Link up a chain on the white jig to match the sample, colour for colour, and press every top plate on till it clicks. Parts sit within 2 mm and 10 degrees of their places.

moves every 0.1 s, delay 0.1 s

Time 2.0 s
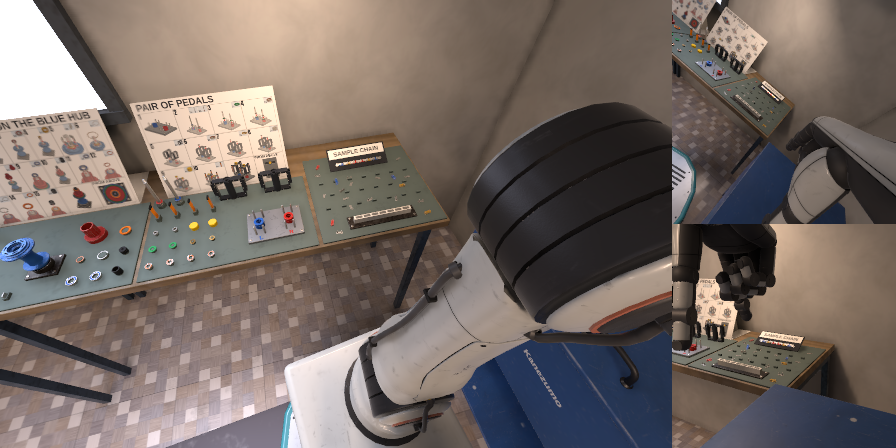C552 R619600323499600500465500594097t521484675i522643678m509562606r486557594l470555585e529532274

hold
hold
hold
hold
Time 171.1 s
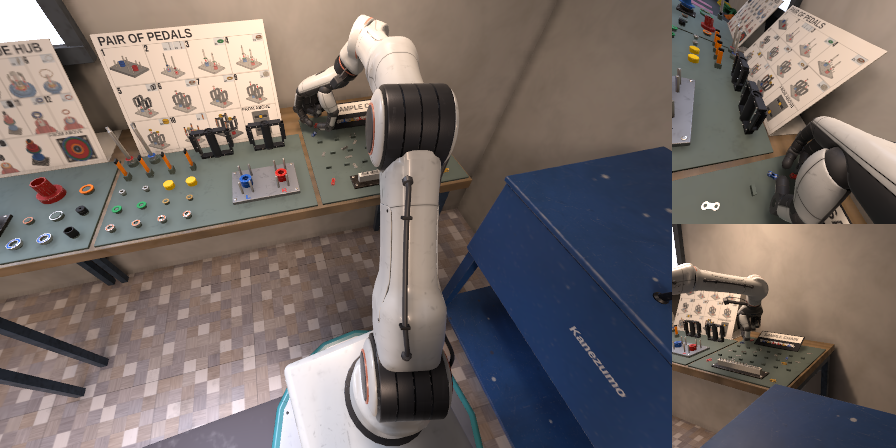C551 R485623441494600498415496553004t524548654i526585656m509562605r486557593l470554583e519552324

Rl500501501
R501500500
hold
hold
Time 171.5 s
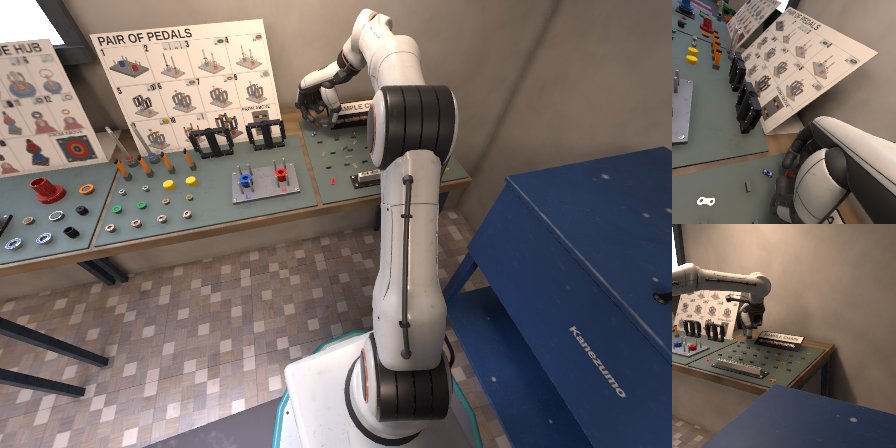C551 R486621442494600498415496553004t524548654i526585656m509562605r486557593l469555584e520553325

R495503495500498500500
R492507492500496500500
R490510491500495500500
R491512492500495500500
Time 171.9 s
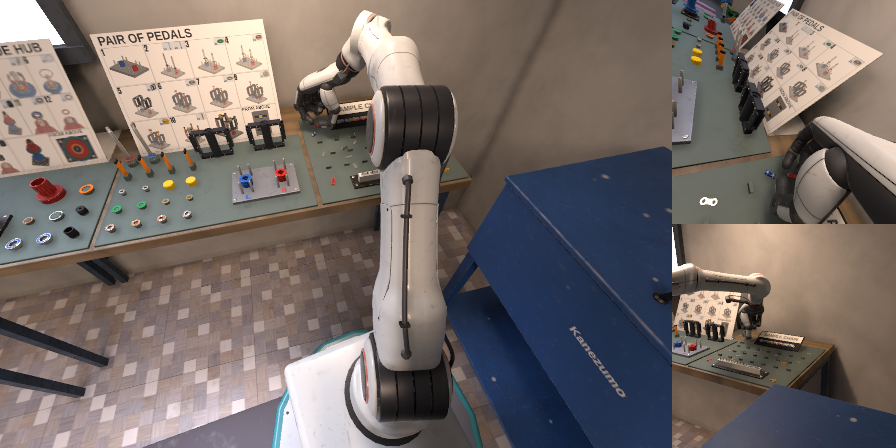C551 R484623440494600497413496549004t524548654i526585656m509562605r486557593l469555584e519552325

R493513494500496500500
R496512496
R499510497
R500507498
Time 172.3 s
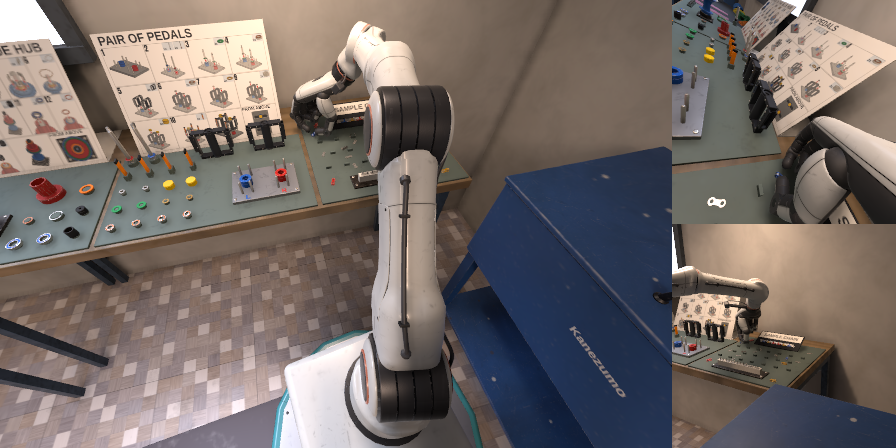C551 R482628438495600497411496545004t524548654i526585656m509562605r486557593l469555584e518553325

hold
R499502499t500500501
Ri499500501
hold
Rt500502501i500498501
R499501499t500505500i501495500
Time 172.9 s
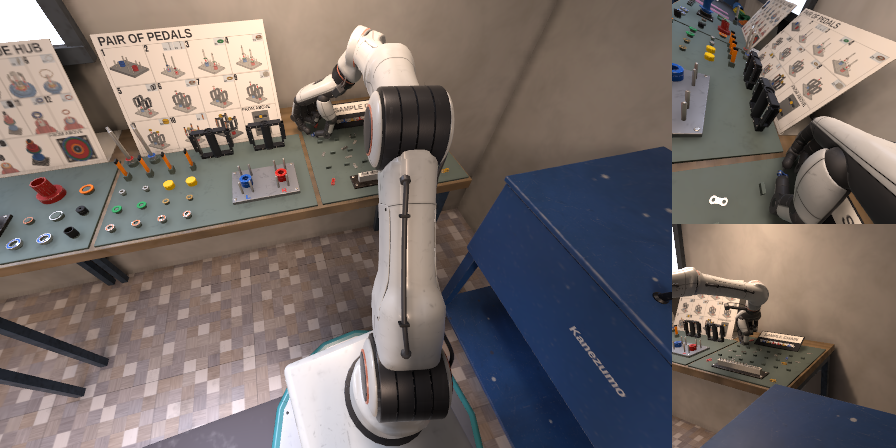C551 R482629438494600497411496546003t525549655i525585657m509562605r486557593l469555584e518553325

R499499499
Rt499504500i500495500
Rt499503500i500495500
Rt500503500i501495500
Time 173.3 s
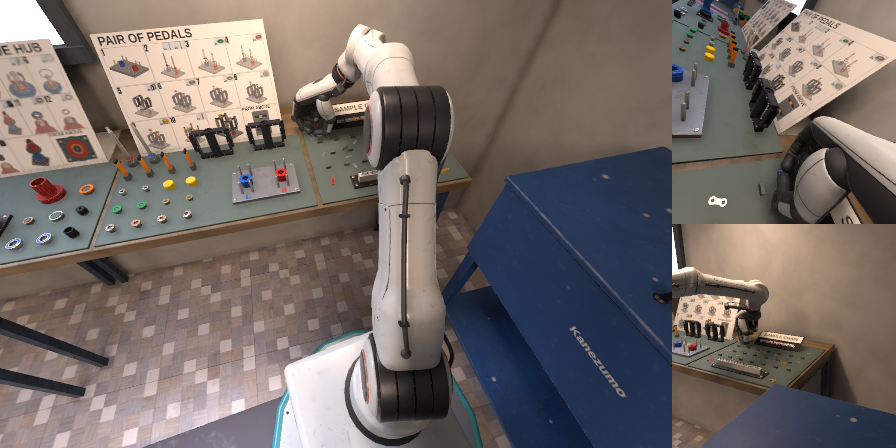C551 R482629438494600497411496545000t524554655i526579657m509562605r486557593l469555584e518553325

Rt501504500i501495500
Rt500501499i500498499
Rt501503497i500497497m500500496r500501496l501501497
Rr500500496l501501496
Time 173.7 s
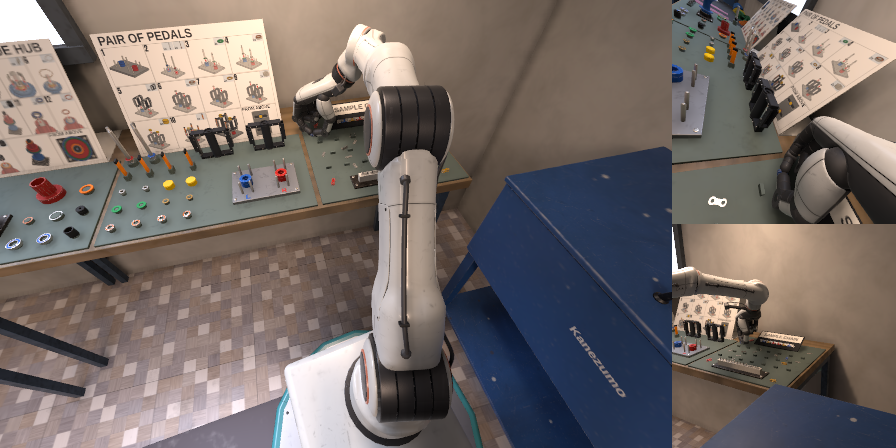C551 R482629438494600497411496546000t524554655i526577657m509562604r486557592l470556583e518553325

Rt501505498i501496498m500500495r500500496
Rm500500496r500500497l501499499
hold
Rl501499499
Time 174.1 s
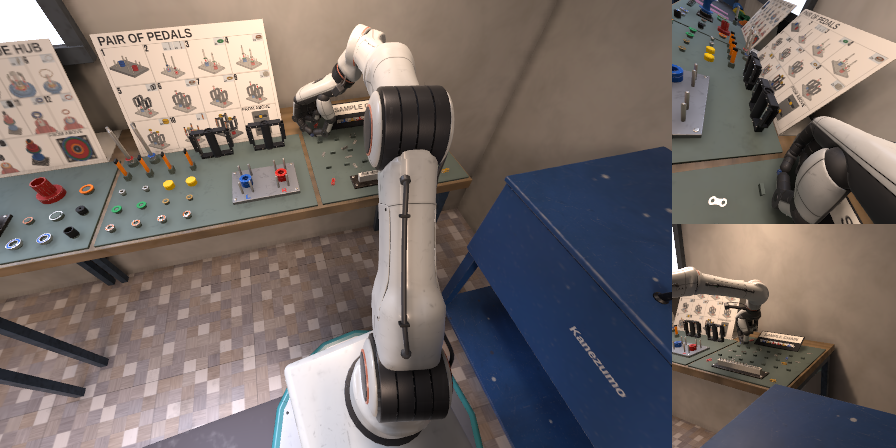C551 R482629438494600497411496546000t525555655i527576656m509562598r486557588l470555580e518553325

Rt500504498
Ri500497499
Rl501500499
hold
hold
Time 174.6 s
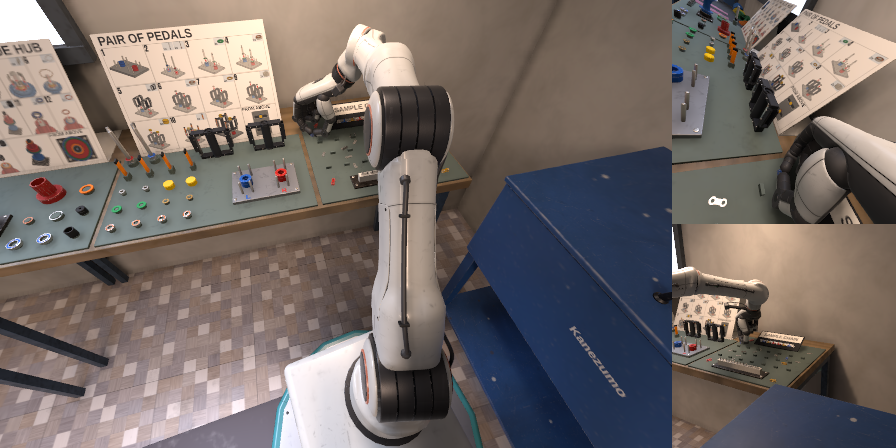C551 R482628438494600497411496546000t524555655i526576656m509562598r486557587l471555579e518553325

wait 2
R499499498
R499497498
R499493499
R500490499
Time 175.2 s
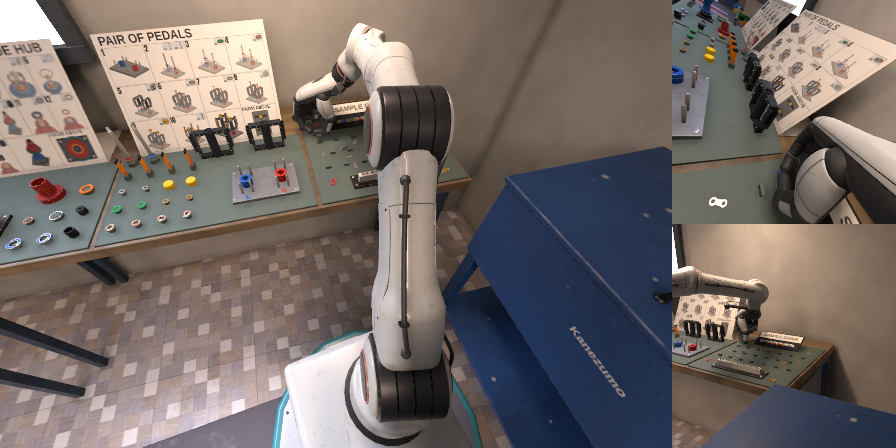C551 R482627438494600497411496546000t524555655i526576656m509562598r486557587l471555579e518553325

R500490498
R499490498
R499491499
R499493499
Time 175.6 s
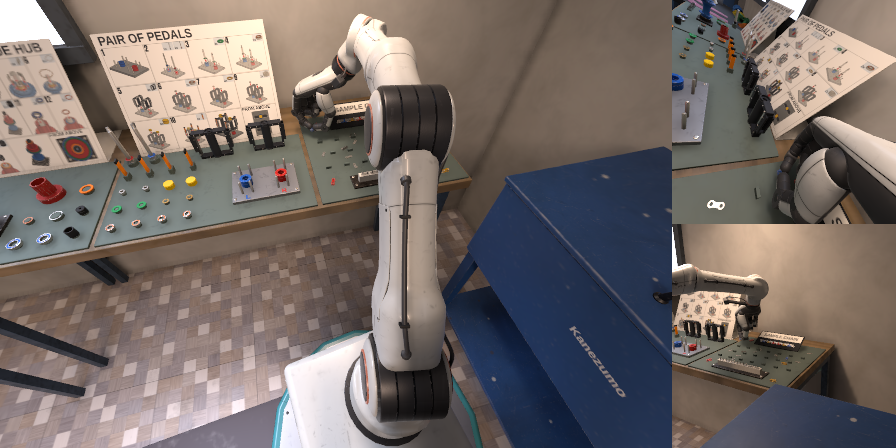C551 R482622438494600497411496546000t524555655i526576657m509562598r486557587l471555579e518552325

hold
hold
hold
R499504499
R499508499
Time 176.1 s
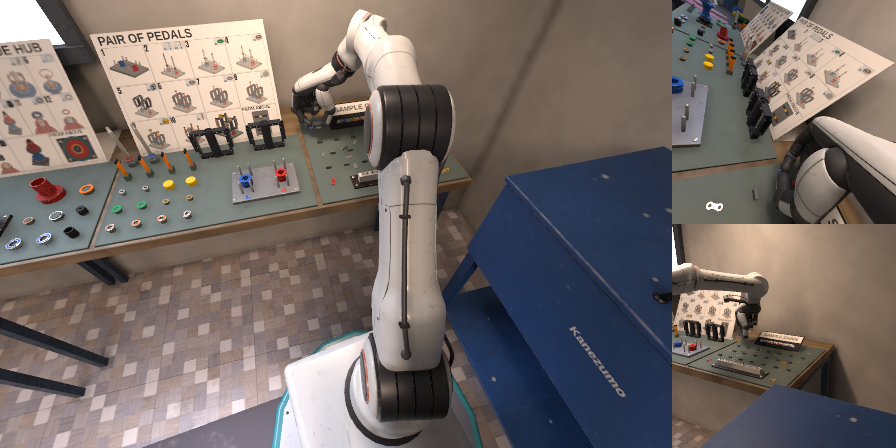C551 R482622438494600497411496546000t524555655i526576657m509562598r486557587l471555579e518552325

R499511498
R500511498
R500509499
R499508499
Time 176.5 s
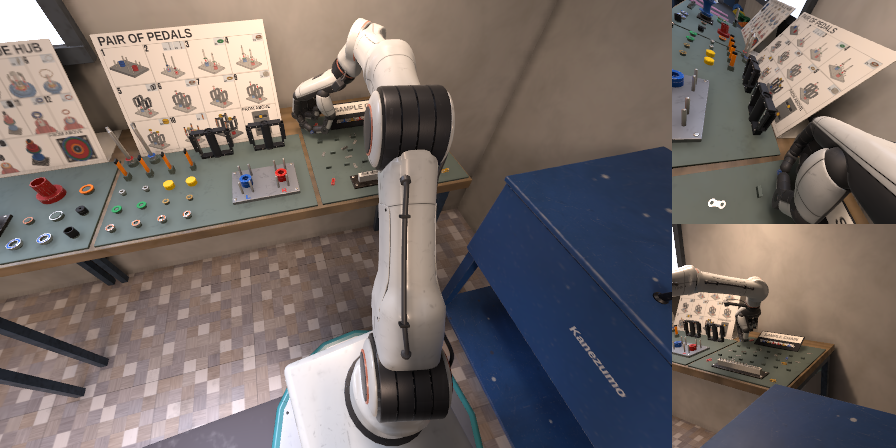C551 R482626438494600497411496545000t524555655i526576657m509562598r486557587l471555579e518553325

R499507499
R499506499
hold
hold
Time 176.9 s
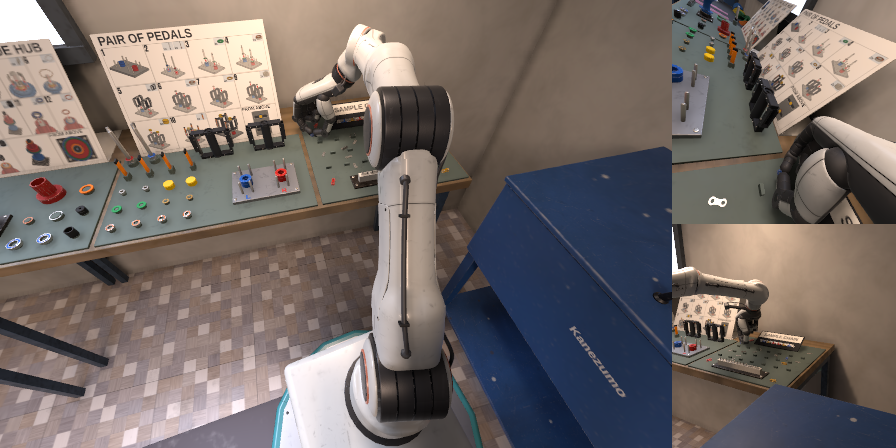C551 R482629438494600497411496546000t524554655i526576656m509562598r486557587l470555579e518553325

Rt500503498i500498499l500499499
Rt500501500i500499500l500499500
Rt500499500i500501500l500501500
Rt500498500i500502500l501501500
Rt500497500i500503500
Rt500497500i499503500
Rt500495500i499506500m500500501r500500501l500500501
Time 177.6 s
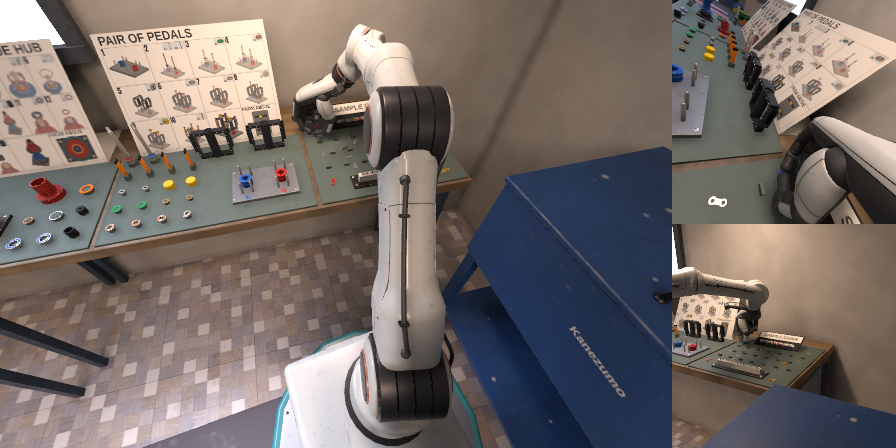C551 R482629438494600497411496546000t524552655i526579656m509562598r486558587l470555579e518553325

Rt500497500m500500503r500500503l500500502
Rm500499504l500500502
Rm499499504r500500503l500500503
R499499498m499500503r500500503
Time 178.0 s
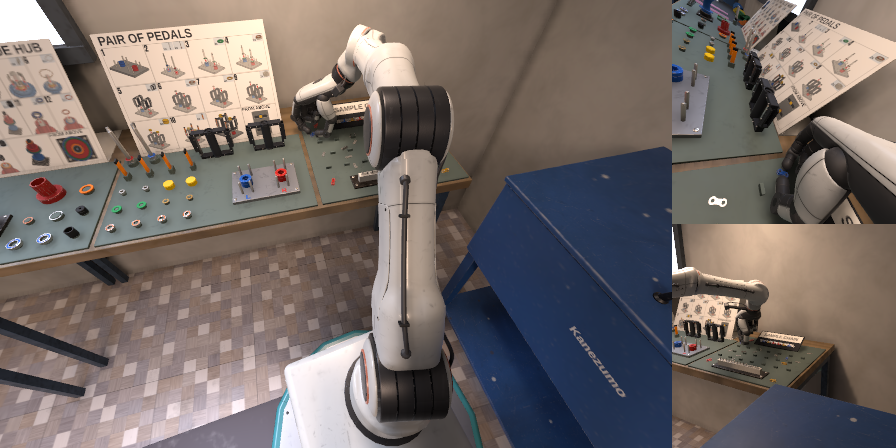C551 R482629438494600497411496546002t524549655i525584656m509561601r486558590l470555581e518553325

R500495498m500501503l501500503
R500490499r500500502
R503486502m500501502l500500502
R505486505
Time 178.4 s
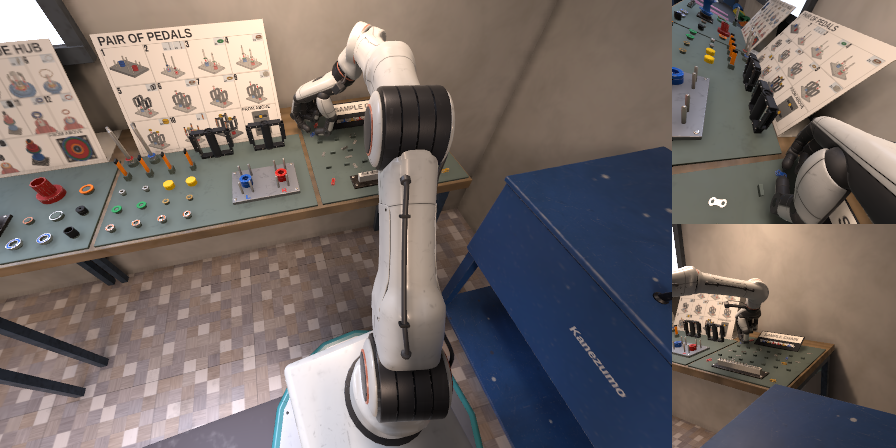C551 R483626438494600497411496545003t524548655i525584657m509562605r486558593l470555584e519553325

R505490505
R504495504
R503498502
hold
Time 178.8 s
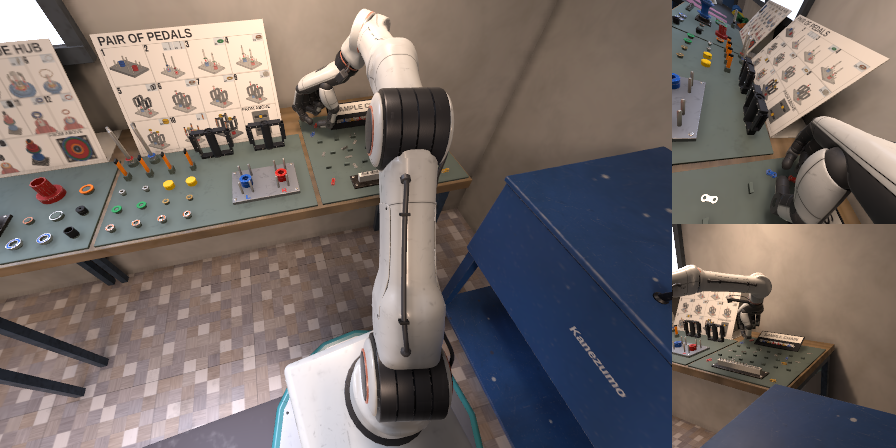C551 R485622441494600497411496545003t524548655i525584657m509562605r486558594l469555585e519555327

hold
hold
R495504496
R492507494
R491511493
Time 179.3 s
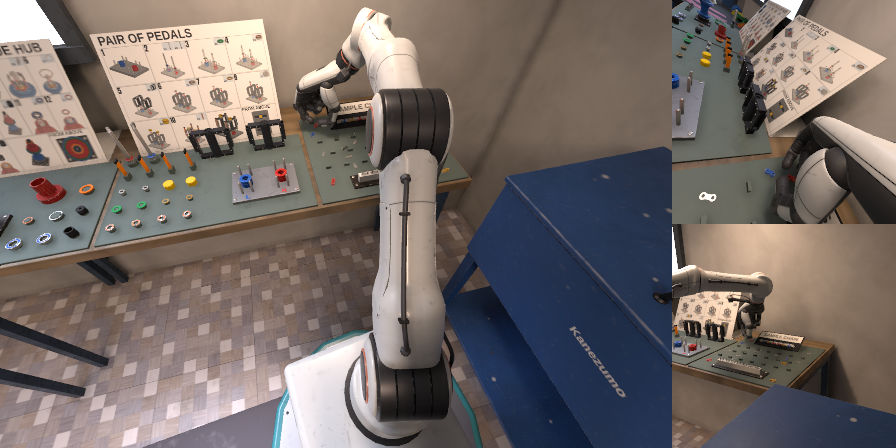C551 R484623440494600497411496546003t524548655i525584657m509562605r486558594l469555585e519554327

R492512494
R494513495
R496512497
R499509499
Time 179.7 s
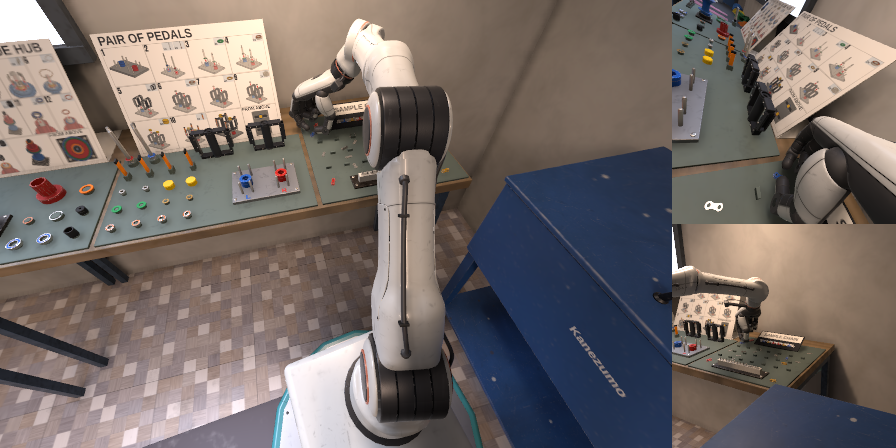C551 R481627438494600497411497546003t524549655i525584657m509562605r486558594l469555585e518553326

R500507499
hold
hold
R499500498t500502500i500497500
R499499498t500504500i500495500
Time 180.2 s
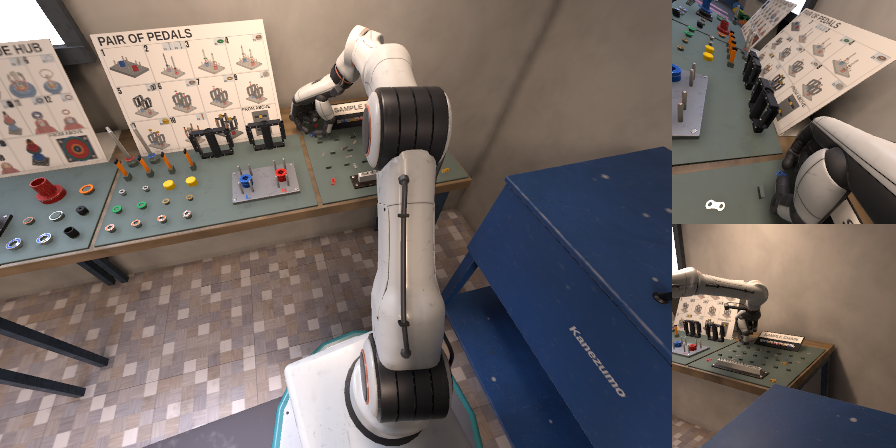C551 R481629439494600497411496546003t524549654i525584656m509562605r486558594l469555585e518553326

R499498498t500504500
Rt500504500i501495500
Rt500503500i501495500
Rt500503500i501495500
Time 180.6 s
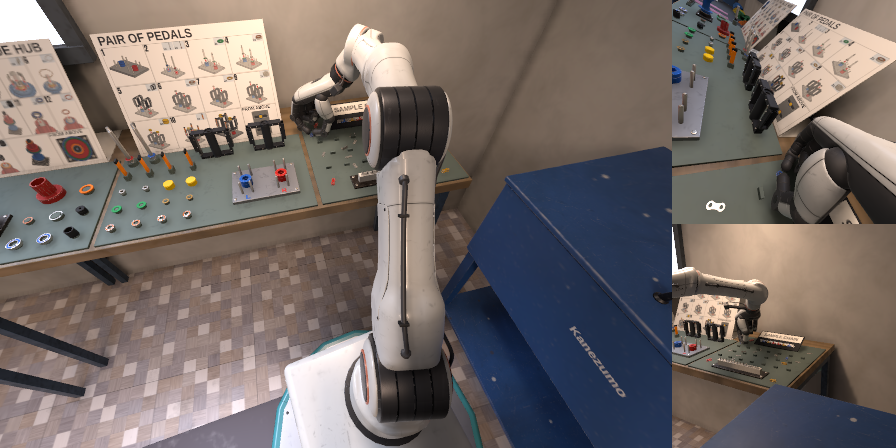C551 R481628438494600497411496546000t524554655i526579657m509562605r486558594l469555585e518553326

Rt500504500i500496500
Rt500501499i500498498l501501499
Rt501503498i501496497m500500496r500500496l501501496
Ri501496497
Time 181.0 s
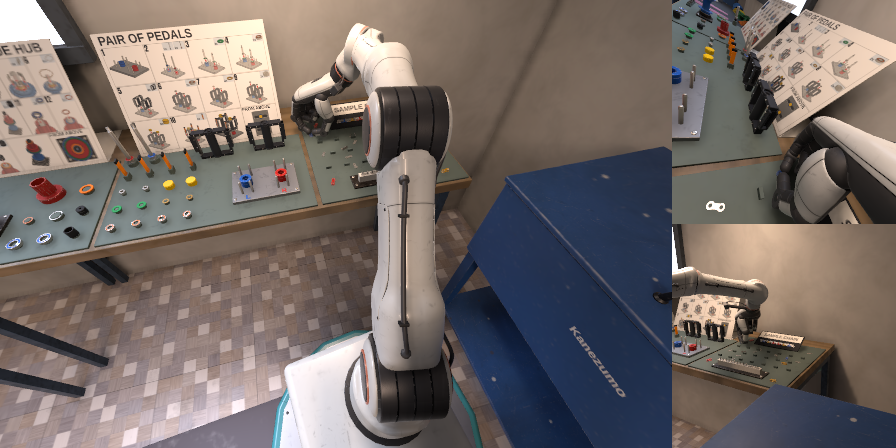C551 R481628438494600497411496546000t524554655i526577657m509562605r486558593l470556584e518553326

Rt501505498i501496498m500499496l501500498
Rl501499499
hold
Rl501500499
Rl501500499
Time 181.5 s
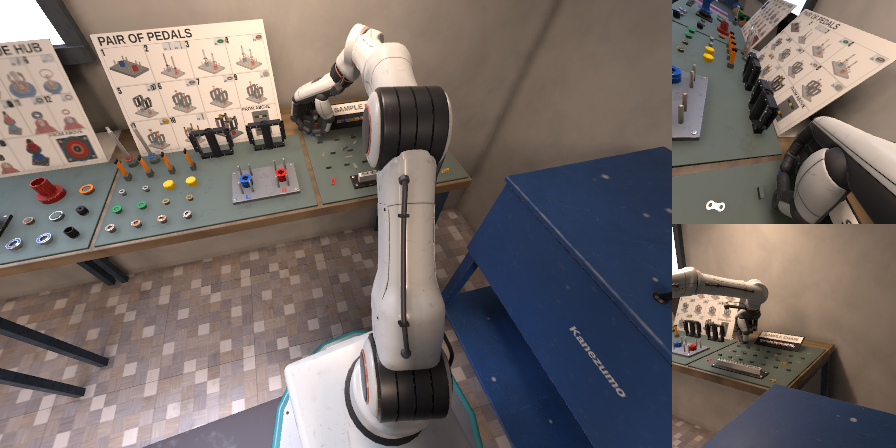C551 R481628438494600497411496546000t525554655i527577657m509561600r486557590l471555580e518553326

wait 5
R499499499
R499497499
R500493498
R500491498
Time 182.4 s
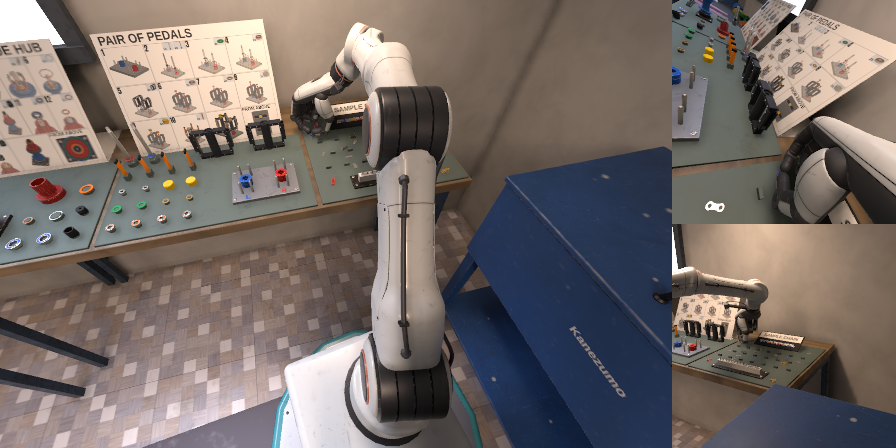C551 R481627438494600497411496545000t525554655i527577657m509561600r486557590l471555580e518553325

R499490499
R499490499
R499491499
R500493499
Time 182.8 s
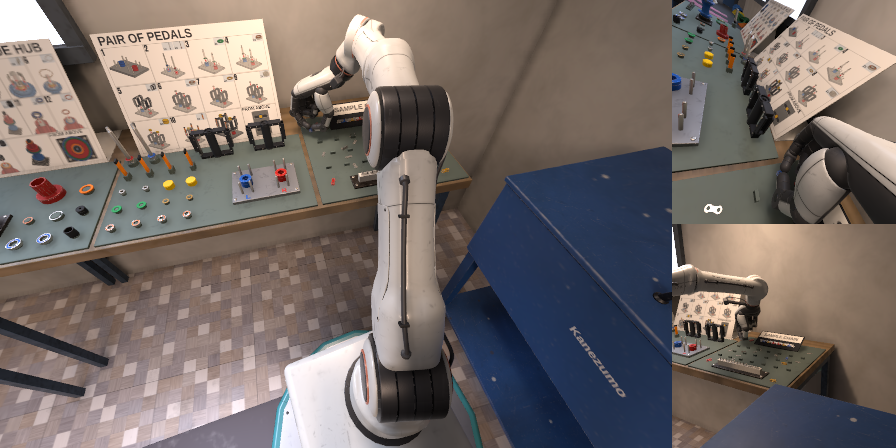C551 R481623438494600497411496545000t525554655i527577657m509561600r486557590l471555580e518553325

hold
R499499498
hold
hold
R503493494500503500500
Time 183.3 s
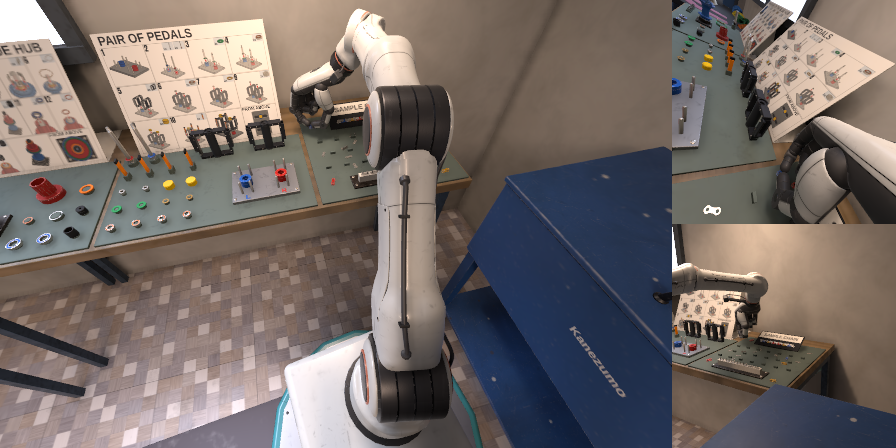C551 R481621438494600497411496545000t525554655i527577657m509561600r486557590l471555580e518552325

R508486489500507500500
R516485479500511500500
R522492471500514499500
R527496465500517499500
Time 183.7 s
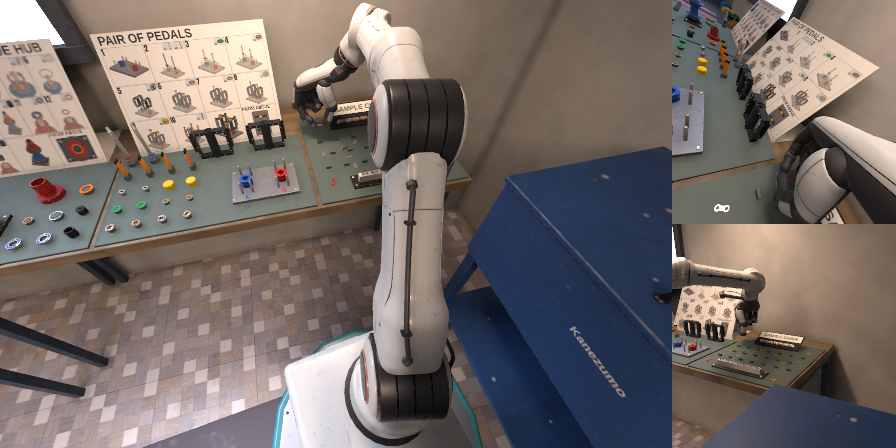C551 R487617432494600497417496556000t525554655i527577657m509561600r486557590l471555580e520543312

R529499463500518500500
R530501462500518500500
R530501463499518499500
R529500463499517498500
